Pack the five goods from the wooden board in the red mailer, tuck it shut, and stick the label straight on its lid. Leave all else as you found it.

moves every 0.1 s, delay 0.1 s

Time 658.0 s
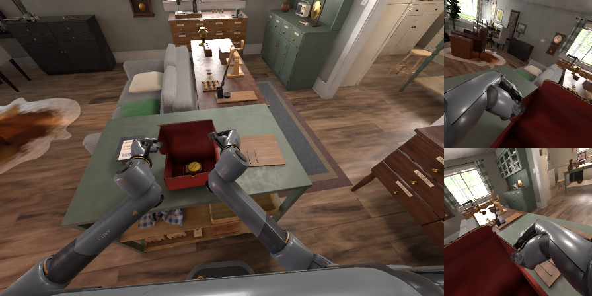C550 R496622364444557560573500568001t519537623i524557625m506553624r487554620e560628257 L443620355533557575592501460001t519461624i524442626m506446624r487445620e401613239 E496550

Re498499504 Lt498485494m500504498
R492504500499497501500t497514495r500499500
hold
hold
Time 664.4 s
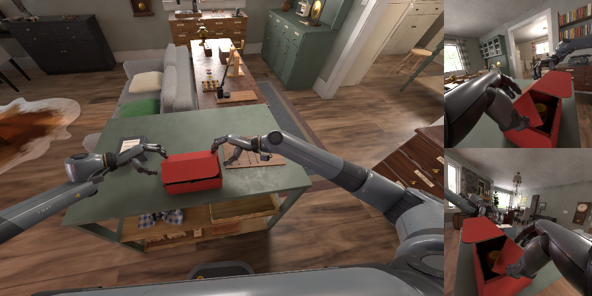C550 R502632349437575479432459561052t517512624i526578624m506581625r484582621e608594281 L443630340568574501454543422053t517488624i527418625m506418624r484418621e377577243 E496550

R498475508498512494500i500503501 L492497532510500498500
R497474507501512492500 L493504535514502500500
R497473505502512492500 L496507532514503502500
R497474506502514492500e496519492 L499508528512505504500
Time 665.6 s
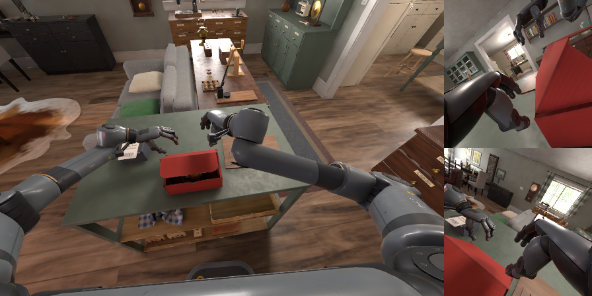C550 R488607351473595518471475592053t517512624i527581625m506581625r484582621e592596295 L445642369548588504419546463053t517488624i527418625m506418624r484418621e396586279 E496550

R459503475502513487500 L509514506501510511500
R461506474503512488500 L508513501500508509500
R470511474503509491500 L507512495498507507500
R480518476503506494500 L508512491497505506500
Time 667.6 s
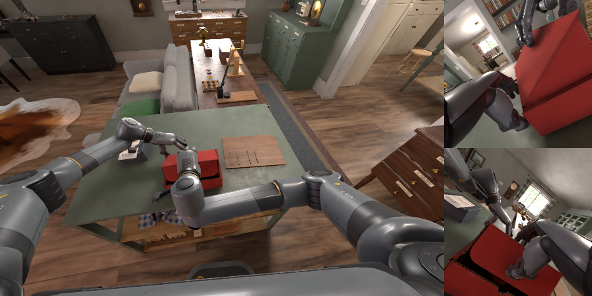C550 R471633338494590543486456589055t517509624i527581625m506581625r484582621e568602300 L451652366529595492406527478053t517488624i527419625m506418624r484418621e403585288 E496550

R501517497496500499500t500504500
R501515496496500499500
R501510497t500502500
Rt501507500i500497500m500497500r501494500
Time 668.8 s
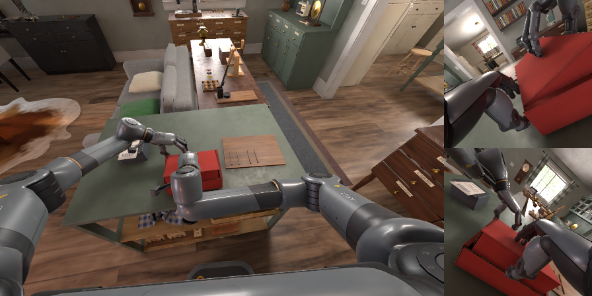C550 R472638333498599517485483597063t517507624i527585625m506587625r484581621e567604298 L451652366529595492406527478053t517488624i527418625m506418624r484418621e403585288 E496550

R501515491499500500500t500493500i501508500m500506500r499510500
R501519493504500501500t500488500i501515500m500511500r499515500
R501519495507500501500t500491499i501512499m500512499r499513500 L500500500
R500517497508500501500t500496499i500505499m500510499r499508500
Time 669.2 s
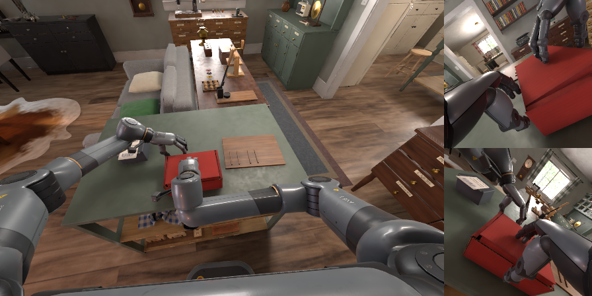C550 R472644331497598521485479597086t516496624i528598625m506598624r483595621e568607296 L451652366529595492406527478053t517488624i527418625m506418624r484418621e403585288 E496550

R500515498507500501500
R500513498505500501500i500499500r500501500e502501498
R500510498504500501500m500500501
R500507499m500498501
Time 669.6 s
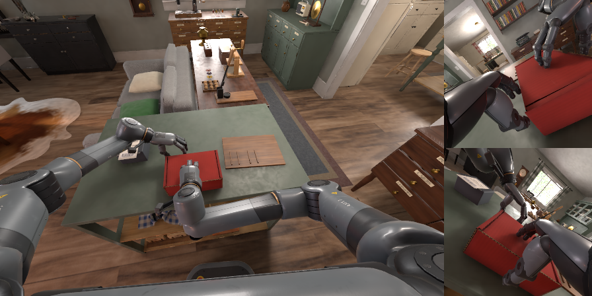C550 R472648330496595531485469594090t516496623i528600624m506604623r483598621e568608295 L451652366529595492406527478053t517488624i527418625m506418624r484418621e403585288 E496550

Ri500497501m500496502
R500505501i500496501m500494501
Ri500495501m500493501
R501501500t500506500i499493500r500497500 L499496501t500496500i500504500m500504500r500504500
R501487499t500511500i499489500m500489501r501491500 L496482502t500490500i499509500m500509500r501509500
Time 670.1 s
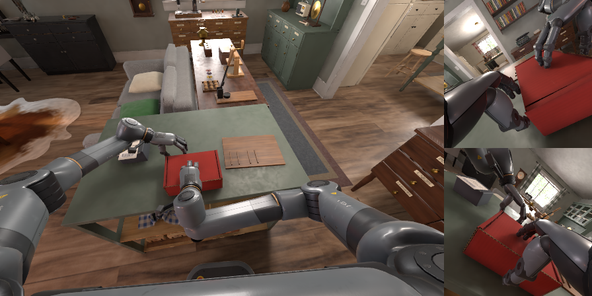C550 R472648330496595532486468594089t516496623i528599624m506604624r483598621e568608295 L451652366529595492406527478053t517488624i527418625m506419624r484418621e403585288 E496550

R502474499499498500500t500514500i499486500m500486501r501489500 L493469503t500488500i499512500m500512500r501512500
R503473502501495502500t500514500i499486500m500487500r501489500e512489508 L489466500501498499500t500498500i500501500m500501500r500506500
R506481506503491503500t500514500i499487500m500488500r501489500 L486472495503494499500t500502500i500501500m500501500
R508488510504487504500t500514500i499487500m500488500r501489500 L480481488505489498500t500498500i500504500m500503500r500502500
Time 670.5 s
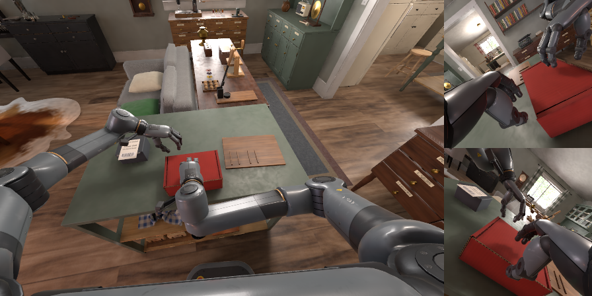C550 R473639331491594532479467592053t517514623i527580624m506586624r484584621e573604297 L446639366530595496408528474038t517480624i526426625m506426625r485429621e395578283 E496550

R510494511505485504500t500511500i499488500m500488500r501488500 L475488481506486496500
R511496512505484504500i500496500m500488500r501489500 L472491478507484496500t500495500
R510496512505483505500t500501500i500496500m500493500r500494500 L472491478508484496500t500496499i500503499r500501500
R511496513505483505500t500501500m500495500r500496500e533479497 L473492479508484496500t500499500i500500499
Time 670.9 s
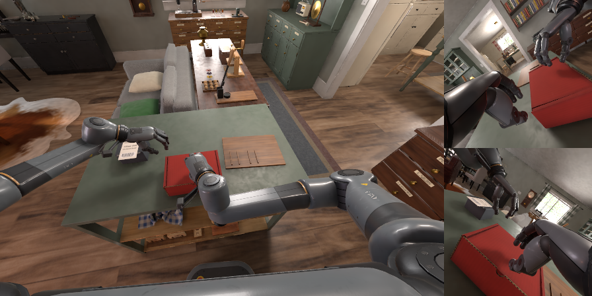C550 R477637336478591534460460582031t517524623i526571624m506572625r485570621e588596297 L435634358534593513417536458028t517476623i525432625m506431625r485431621e382575263 E496550

R511497513505483505500t501500500i500499500m500500499e530479496 L474493480507484496500t500499500i500499500
R511497513505483505500t500499500m500499500e526483494 L475495481507484496500
R511497513504484505500t500501500i500499500e523487491 L476496482508483496500
R511497513504484505500t500507499i500496500m500497500e519493488 L477497484508483496500
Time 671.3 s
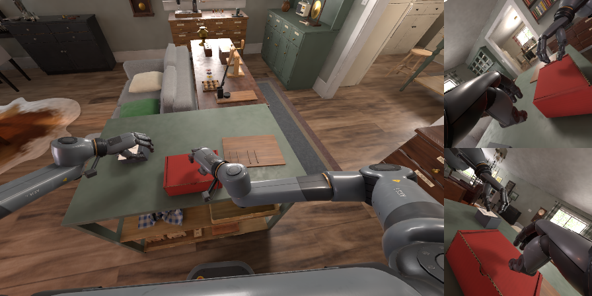C550 R481635341465587533446452569030t517524623i526570624m506571624r485569621e597590296 L425631351533590529429544445028t517475623i526431625m506431624r485431621e377572248 E496550

R511497513505483506500t500500501i500501500m500499500e516500485 L477498486508484496500
R511498514505483505500t500499500i500501500m500499500e511512480 L479500487508484497500
R512499515504483505500i500501500e505524475 L479501488508483497500
R512499514504484505500e497533472 L480502490508483496500
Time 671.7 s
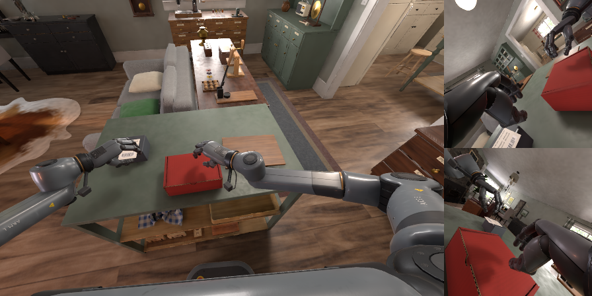C550 R484633347451582528435443550027t517525624i526569624m506569624r485569621e604590289 L416629346528584547446554436028t517475623i526431625m506431624r485431621e377575229 E496550

R514500514504484504500e490535474 L481503491508483496500
R512497515505484505500 L481504492508483497500
R512499515505484505500 L483505494507483497500
R510499514505484505500 L485507496507483497500
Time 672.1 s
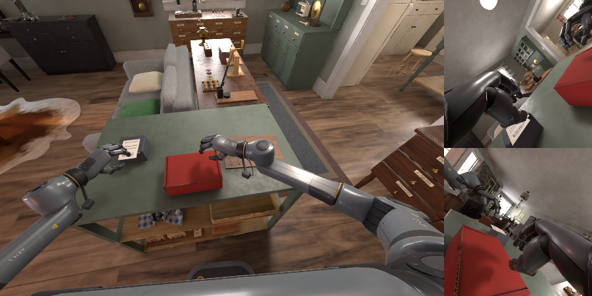C550 R489633353440577520429436529028t517525623i525568624m506569624r485569621e601602280 L408630343519576562466564431028t517475623i526431625m506431625r485431621e385589214 E496550

R509501512504486504500 L487509497508483497500
R506507508503490503500 L489511498508484497500
R503511505501494502500 L491512500508484496500
R501507502500497501500 L493516503508483496500
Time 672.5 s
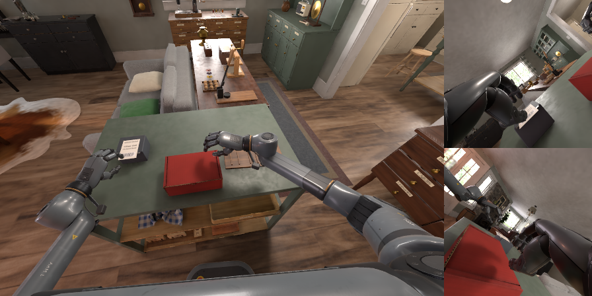C550 R492634357432573512428431513028t517525623i525568624m506569624r485569621e595606282 L402634341505568573486573433028t517475623i526431625m506431624r485431621e403607205 E496550

L496520506508483497500
R501501500 L498523508508483497500
L501522508506485497500
L503513506503492498500
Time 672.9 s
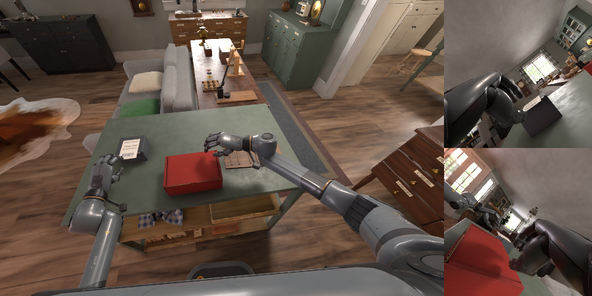C550 R492636357432572511429431511028t517525623i525568624m506569624r485569621e593606283 L399643345488558580508581442028t517475623i526431625m506431625r485431621e438625212 E496550

L501504502501497500500
hold
hold
hold
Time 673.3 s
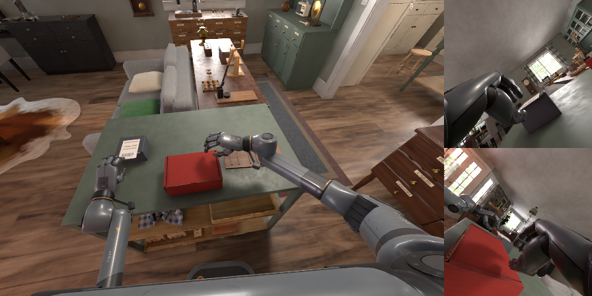C550 R492636357432572511429431512028t517525623i525568624m506569624r485569621e593606283 L399645345486557581510582443028t517475623i526431625m506431625r485431621e442626214 E496550

L500504510
L498508520
L497507522
L497504519
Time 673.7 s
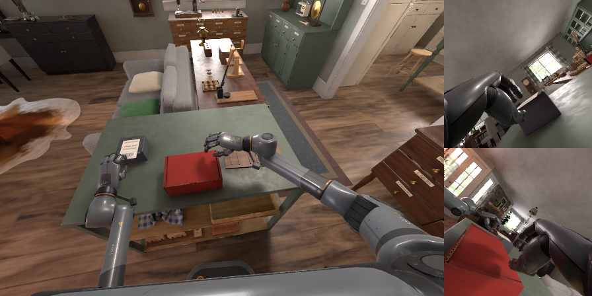C550 R492636357432572511429431512028t517525623i525568624m506569624r485569621e593606283 L399647351486557581510582443028t517475623i526431625m506431624r485431621e441627218 E496550

L497502517
L498500515
L499499509
L499500503
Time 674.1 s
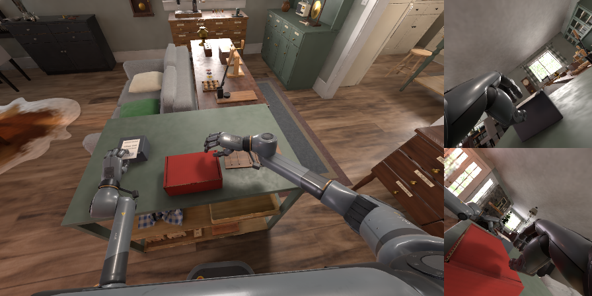C550 R492636357432572511429431512028t517525623i525568624m506569624r485569621e593606283 L398647358486557581509582443028t517475623i526431625m506431624r485431621e439628226 E496550

hold
hold
L500498500t500498500i500502500m500503500r500503500
L500497501t500495500i500505500m500505500r500505500
Lm500505500r500505500
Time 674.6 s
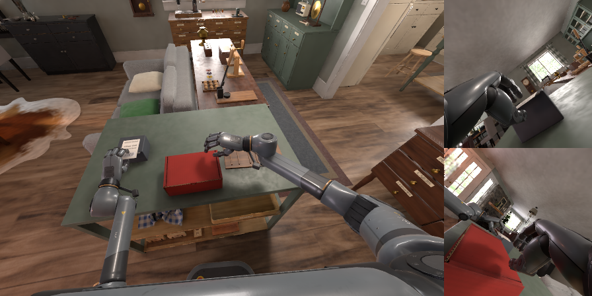C550 R492636357432572511429431512028t517525623i525568624m506569624r485569621e593606283 L397647358486557581510582443027t517475623i525431625m506432625r486432621e439628226 E496550

Lt500496500i500505500m500505500r500505500
Lt500496500i500505500m500505500r500505500
Lt500496500i500505500m500505500r500505500
Lt500496500i500505500m500505500r500505500
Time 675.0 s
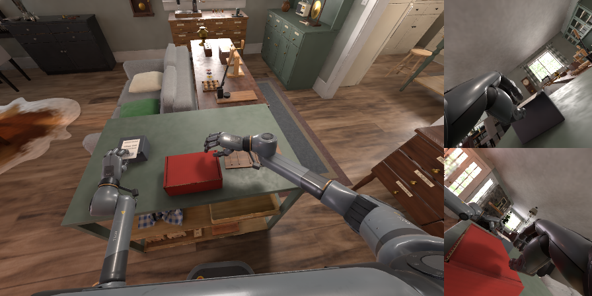C550 R492636357432572511429431512028t517525623i525568624m506569624r485569621e593606283 L397647358486557581510582443013t517468623i525438625m506439625r486439621e439628226 E496550

Lt500496500i500505500m500505500r500505500
Lt500496500i500505500m500505500r500505500
Lt500496500i499505500m500505500r500506500
Lt500496500i500505500m500504500
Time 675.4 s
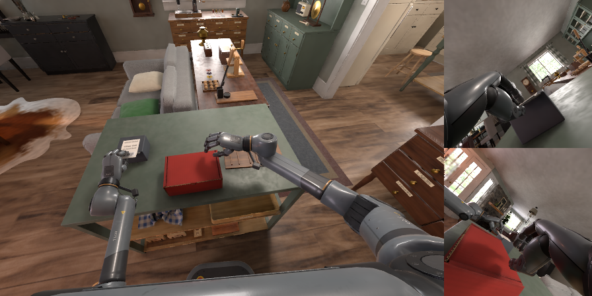C550 R492636357432572511429431512028t517525623i525568624m506569624r485569621e593606283 L397647358486557581510582443004t517464624i524444625m506444625r487444621e439628226 E496550

Lt500495500m500500499
Lt500496499i500503499m500502499r500504500
Lt501491497i500505498m500504498r500502499
Lt501487495i499508496m500505498r500503498
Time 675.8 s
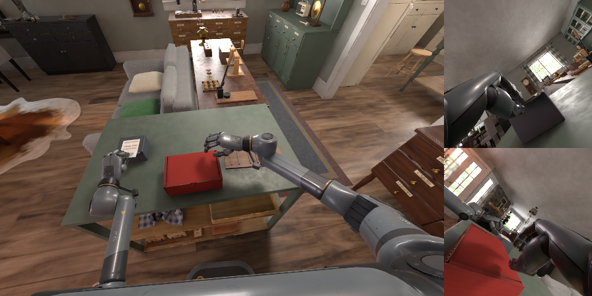C550 R492636357432572511429431512028t517525623i525568624m506569624r485569621e593606283 L397647358486557581509582443001t517463624i524446625m506446625r487448622e439628226 E496550

Lt502486495r500504498
Lr500503499
Lt502489496
L500500500
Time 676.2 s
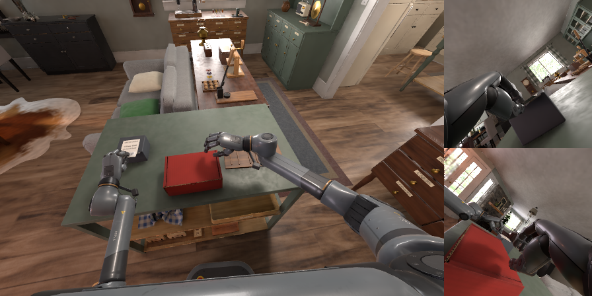C550 R492636357432572511429431512028t517525623i525568624m506569624r485569621e593606283 L397646358486557581509582444000t517461623i524447624m506446625r487449621e439628226 E496550

L500491499
L500480498499500499500m500504498
L501471496497499499500
R500499499 L502466495495498498500
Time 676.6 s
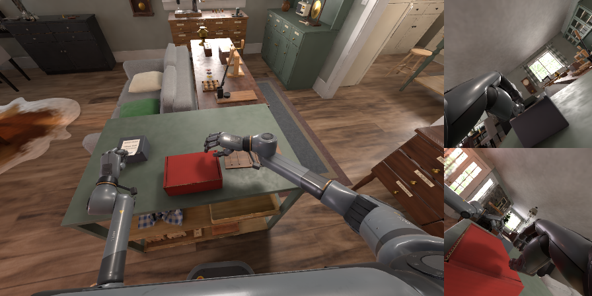C550 R492636357432572511429431512028t517525623i525568624m506569624r485569621e593606282 L397642358486558580510582443000t517460623i524448624m506447624r487451621e437628225 E496550

L503462495492496497500
L506461495489495496500e468491490
L515467495487494496500e471491495
L525475494486494496500e483495503
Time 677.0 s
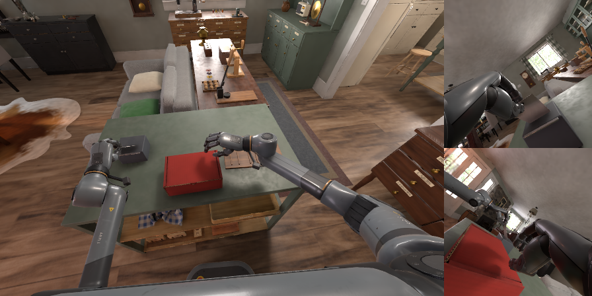C550 R492636357432572511429431512028t517525623i525568624m506569624r485569621e593606283 L399627356484567572516574435000t517460623i524448624m506447624r487451620e428625220 E496550

L537484493486494495500
L545491493486494496500
L549495493489495497500
L550498492494497498500e524507507
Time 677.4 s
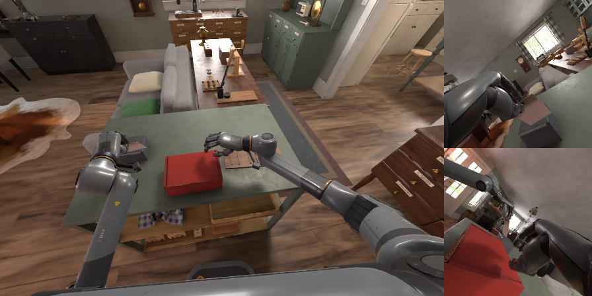C550 R492635357432572511429431512028t517525623i525568624m506569624r485569621e593606283 L413620352483581555528558423000t517460623i524448624m506447624r487451620e427625223 E496550

L550500491500500499500e514503496
L551501490505502501500e508500488
L550504490509504502500e510498482
L551505490512505502500e504497481
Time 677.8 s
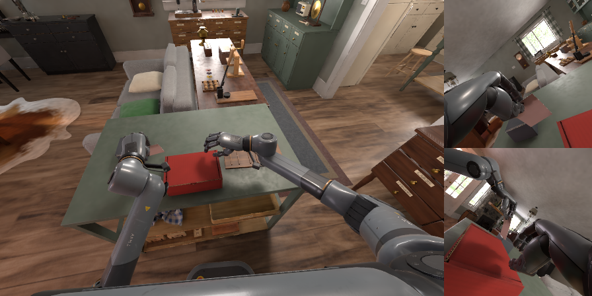C550 R492635357432572511429431512028t517525623i525568624m506569624r485569621e593606283 L435619348483582554529557423000t517460623i524448624m506447624r487451620e434627223 E496550

L551505490513506502500e503497483
L551505490512506502500e507497485
L552505490512506503500e507498490
L548505491512506503500
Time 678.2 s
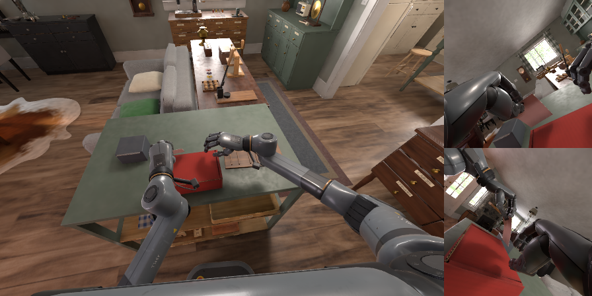C550 R492635357432572511429431512028t517525623i525568624m506569624r485569621e593606283 L458620344485571569522571433000t517460623i524448624m506447624r487451620e437626215 E496550

L530504494508505501500
hold
L500501501
hold
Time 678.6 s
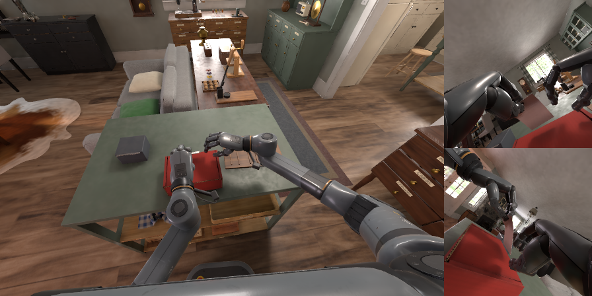C550 R492636357432572511429431512028t517525623i525568624m506569624r485569621e593606283 L471621342487561578516579441000t517460623i524448624m506447624r487451620e437626214 E496550

hold
hold
R498500500 L500510499
R496501499 L500520497
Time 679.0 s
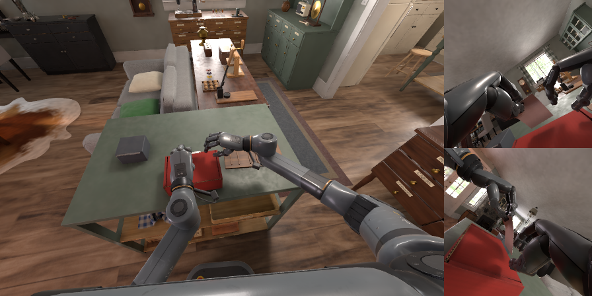C550 R492636357432572511429431512028t517525623i525568624m506569624r485569621e593606283 L471621342488562578516579440000t517460623i524448624m506447624r487451620e437626214 E496550

R496501498 L500522493
R494501498 L501520490
R481502497 L503519487
R467502497 L503519486
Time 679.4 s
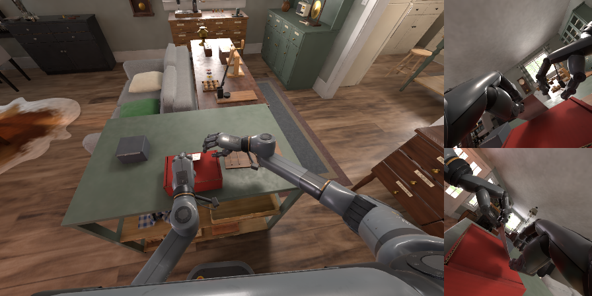C550 R490636356432572511429431512028t517525623i525568624m506569624r485569621e592607283 L472630339488561578516579441000t517460623i524448624m506447624r487451620e434625213 E496550

R462503497 L501519488
R464504497 L501519489
R476507498 L501512493
R489510499
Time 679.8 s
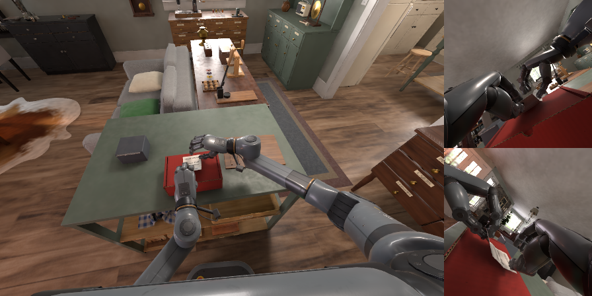C550 R476638355432572511428431511028t517525623i525568624m506569624r485569621e584609287 L473638334488561578516579441000t517460623i524448624m506447624r487451620e430623210 E496550

R497514499
R500514500
R500511500 Lt500491497m500505498
Rt499492502
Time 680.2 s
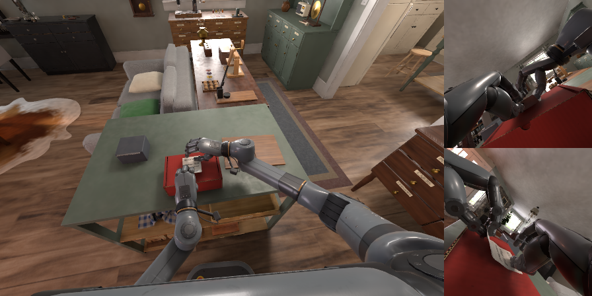C550 R472642355432572511429431511021t517531622i525568624m506569624r485569621e580611287 L473639333488561578516579441000t517460623i524448624m506447624r487451620e429623210 E496550

Rt499489503
Rt499487503
Rt499485503
Rt499483503
